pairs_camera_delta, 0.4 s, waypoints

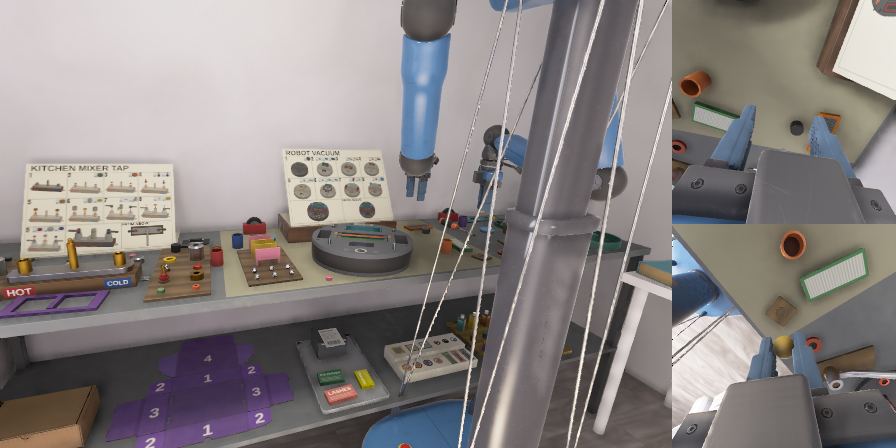R 488 -57 1149, -5 95 31, 7 -31 95, 21. L 301 -107 1321, -4 96 28, -39 -28 88, 59. Base. Camera 422, 4 -96 -28

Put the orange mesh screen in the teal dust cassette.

R: position x=+5 y=+1 z=+6 rotation rx=-0.7 ry=-0.1 rz=+0.3 grip=-9 | L: position x=+5 y=+1 z=+6 rotation rx=-0.4 ry=-0.1 rz=+0.4 | base forward=+46 left=-87 turn_left=+0.0
